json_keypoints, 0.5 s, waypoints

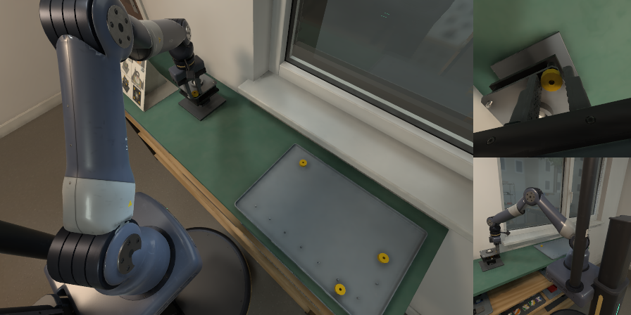R 517 349 123, 0 0 -100, -99 15 0, 30. Base. Camera 207 -235 691, 32 40 -86, 70 -71 -7
{"arm": {"points": [517.4, 349.6, 242.5, 541.9, 345.7, 122.5, 492.8, 353.1, 122.5]}, "base": [0.0, 0.0, 0.000]}

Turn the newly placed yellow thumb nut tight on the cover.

{"arm": {"points": [517.6, 349.5, 242.6, 530.8, 370.3, 122.6, 504.7, 328.0, 122.7]}}
